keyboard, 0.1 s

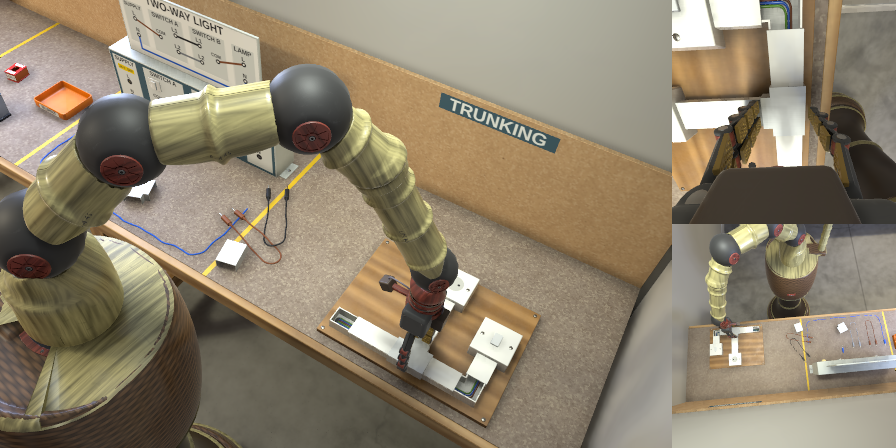R 192 1120 632, 0 100 0, -54 0 -84, 73. Base. Camera 1176, 2 76 65, 100 -3 0

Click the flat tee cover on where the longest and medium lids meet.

> r1 z2
